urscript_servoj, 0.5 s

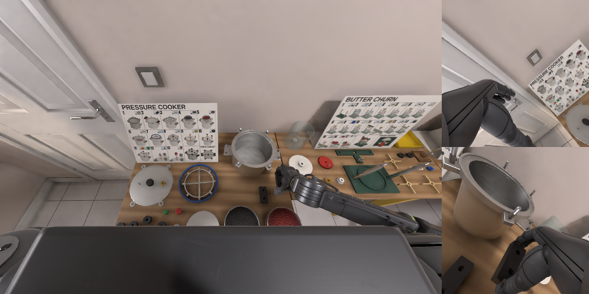R joints -6 67 -43 135 0 -64 77, 332 -252 94, 0 0 -100, 100 -9 0, 66, tips 13 1 105, 20 79 106, 5 79 105, -8 36 47, -18 35 43. L joints 55 132 -30 118 124 -68 4, 303 442 544, 0 0 -100, -100 0 0, 81, tips 13 10 103, 18 -89 104, 3 -90 105, -11 -90 102, -24 -88 86. Torso joints 889. Base. Head 0 58. Camera 120 0 695, 53 0 -85, 0 -100 0
servoj([-0.1069, 1.1740, -0.7553, 2.3500, 0.0075, -1.1164, 1.3510]) # right
rq_move(46) # right
set_thumb([0.013, 0.001, 0.105]) # right
set_index([0.020, 0.079, 0.106]) # right
set_middle([0.005, 0.079, 0.105]) # right
set_ring([-0.008, 0.036, 0.047]) # right
set_little([-0.018, 0.035, 0.043]) # right
servoj([0.9555, 2.2971, -0.5248, 2.0661, 2.1603, -1.1787, 0.0677]) # left
rq_move(0) # left
set_thumb([0.013, 0.010, 0.103]) # left
set_index([0.018, -0.089, 0.104]) # left
set_middle([0.003, -0.090, 0.105]) # left
set_ring([-0.011, -0.090, 0.102]) # left
set_little([-0.024, -0.088, 0.086]) # left
set_torso([0.889])
set_base([0.000, 0.000, 0.0000])
set_head([-0.0014, 1.0121])

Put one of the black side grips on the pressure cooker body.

servoj([0.1920, 1.1227, -0.6658, 2.2216, 0.3827, -1.1772, 1.1046]) # right
rq_move(92) # right
set_thumb([0.015, 0.034, 0.102]) # right
set_index([0.019, 0.062, 0.107]) # right
set_middle([0.004, 0.061, 0.103]) # right
